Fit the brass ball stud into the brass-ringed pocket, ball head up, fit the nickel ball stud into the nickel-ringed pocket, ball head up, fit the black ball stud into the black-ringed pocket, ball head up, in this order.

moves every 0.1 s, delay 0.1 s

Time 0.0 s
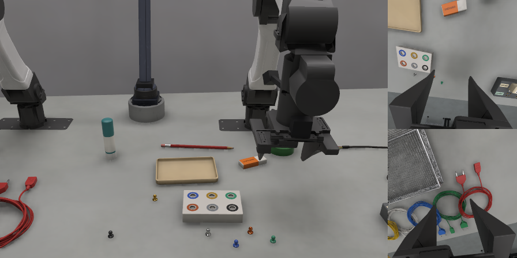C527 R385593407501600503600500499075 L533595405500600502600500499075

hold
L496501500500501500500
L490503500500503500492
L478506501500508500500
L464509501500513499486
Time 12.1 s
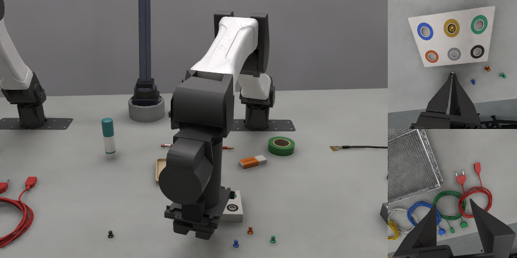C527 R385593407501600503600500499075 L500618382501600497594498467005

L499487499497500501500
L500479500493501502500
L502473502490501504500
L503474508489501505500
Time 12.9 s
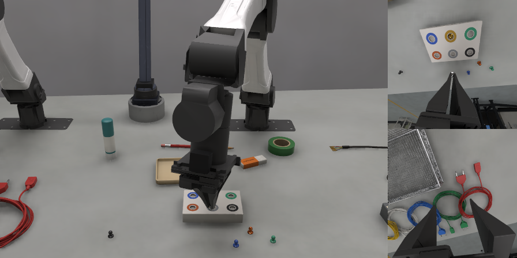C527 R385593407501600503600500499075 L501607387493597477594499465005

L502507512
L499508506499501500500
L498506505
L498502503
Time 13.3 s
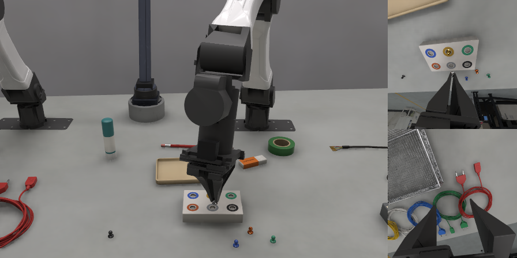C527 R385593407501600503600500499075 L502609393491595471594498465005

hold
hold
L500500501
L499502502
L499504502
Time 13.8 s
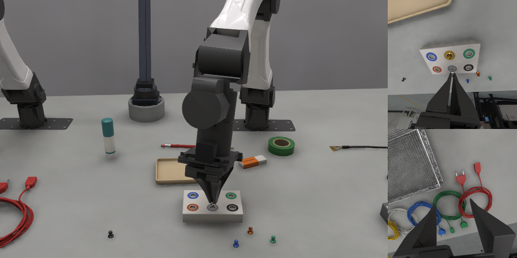C527 R385593407501600503600500499075 L502610394491595471594498465005

L499504501
L500505501500500499500
L500506502
L500504502
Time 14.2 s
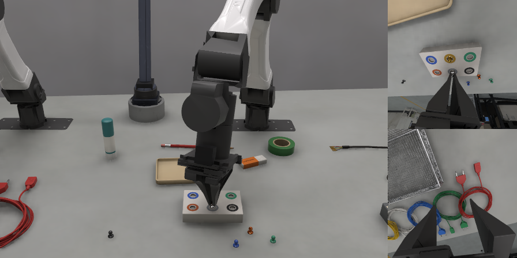C527 R385593407501600503600500499075 L502612394491595471594498465005

L500501502500499500500
L501500502
L501501502
L500503502505500498500
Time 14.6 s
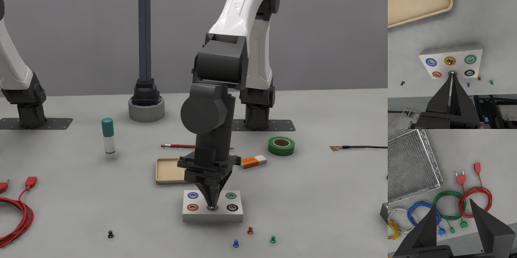C527 R385593407501600503600500499075 L502613395491595471594498465005

L501504502510500496500
L500504501513500495500
L501505501513501495500
L500505500514501494500
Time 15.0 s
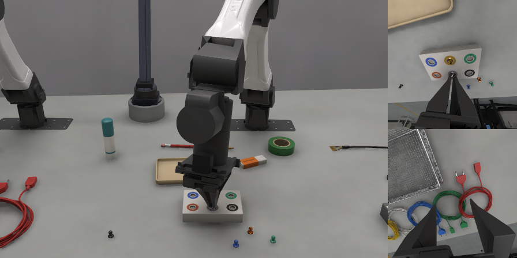C527 R385593407501600503600500499075 L502614395495598480594498465005

L500505500513501494500
L501505500508500496500
hold
hold
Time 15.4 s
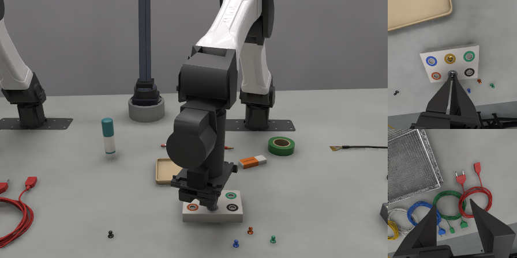C527 R385593407501600503600500499075 L502614395501600495593498464005

L500500500500500500500
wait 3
L500501500500500500511
hold
hold
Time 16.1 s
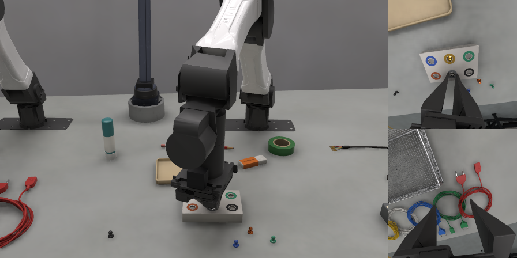C527 R385593407501600503600500499075 L502614395500600495593498464016

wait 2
L500498500
L500495500501500499500
L492490498500502500500
L484485494497503502503
L471486490494506503500
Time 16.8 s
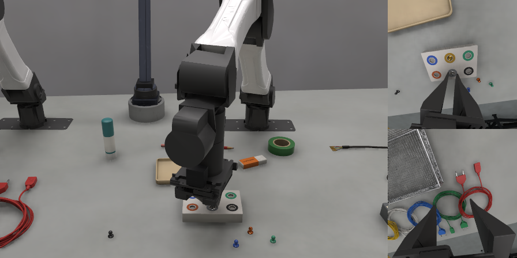C527 R385593407501600503600500499075 L501612395501600496593498463016

L459492488492508504503
L451497487491509505500
L449500486491510506500
L448501485491510506500
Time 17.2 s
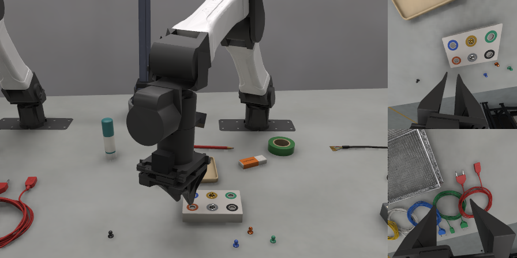C527 R385593407501600503600500499075 L486607390494599486589498454022

L448502484490510506500
L452506486491508505500
L459510488494507504503
L472513491497504502500
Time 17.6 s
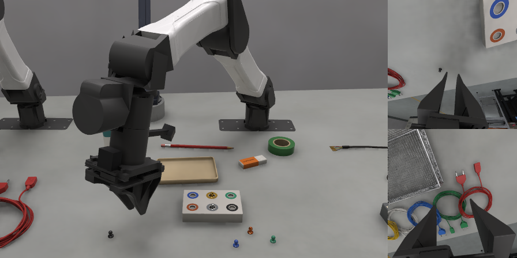C527 R385593407501600503600500499075 L467608384484595474583498444022

L483513495498502501500
L491511499
L496508498
L498506498
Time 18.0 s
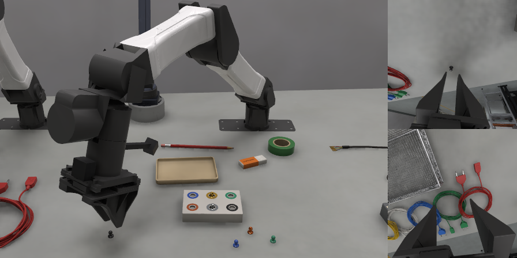C527 R385593407501600503600500499075 L459612382481594472580498440025

hold
hold
hold
L499505499
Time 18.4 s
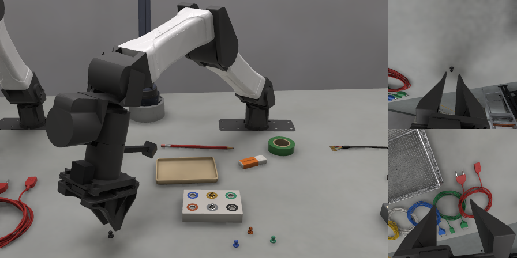C527 R385593407501600503600500499075 L458613381481594472580499440025

L497508499
L498510499
L498510500501500499500
L499510500
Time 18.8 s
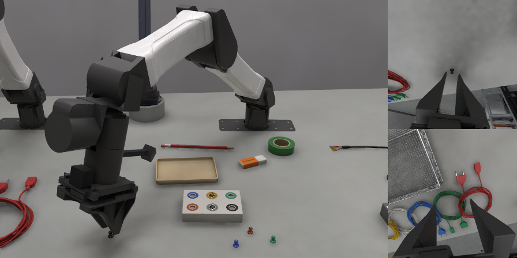C527 R385593407501600503600500499075 L457615381481594472580499440025

hold
L500503500500500500500
L499500499
L499500501500500500500
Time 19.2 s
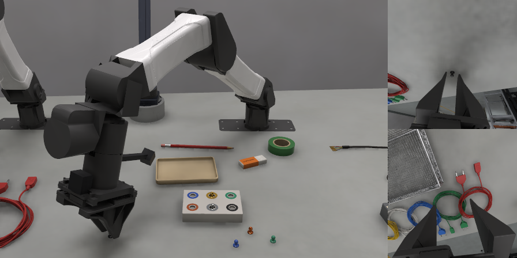C527 R385593407501600503600500499075 L457617381481594472580499440025

hold
L500501500
hold
hold
L499499500499500500481
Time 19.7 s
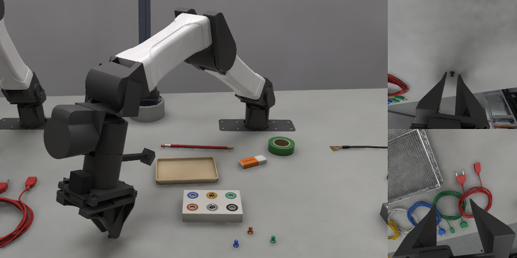C527 R385593407501600503600500499075 L457617381481594472580499440025

hold
hold
hold
hold
L500494500500500500497
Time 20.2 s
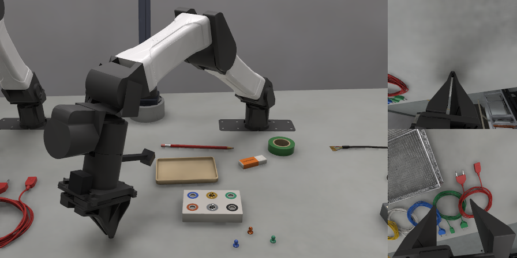C527 R385593407501600503600500499075 L457617381481594472580498440006

L501487501
L504478502501498500500
L511474503503496499506
L524475506504493498500
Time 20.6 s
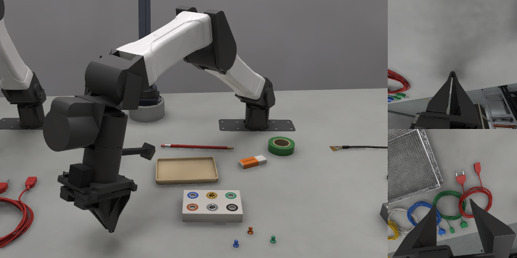C527 R385593407501600503600500499075 L458613381482594473581499441005

L537483508506491497500
L548493511508489496500
L552497511508489496500
L554498513508489496500
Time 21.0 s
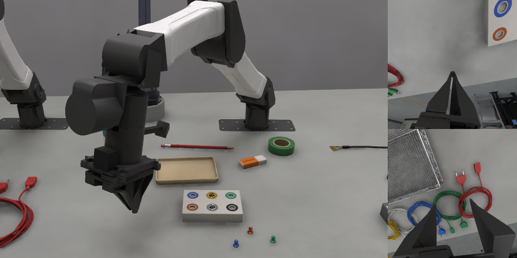C527 R385593407501600503600500499075 L471606384488597478587499450005

L553497514507489497500
L553497515507489497500
L552498514507489497500
L548501513506491497500
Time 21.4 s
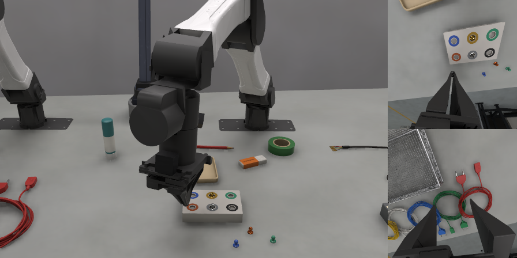C527 R385593407501600503600500499075 L492606389496599487593499464005

L541503512505494498500
L529506509
L516507505
L508507502500499500500
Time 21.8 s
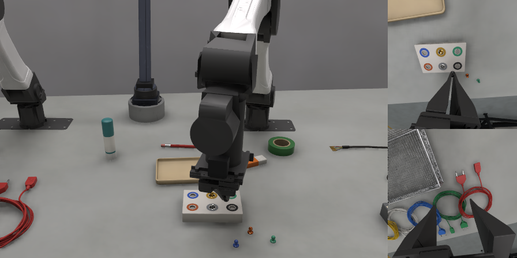C527 R385593407501600503600500499075 L509608393500600494596498473005

L504505500
hold
hold
hold
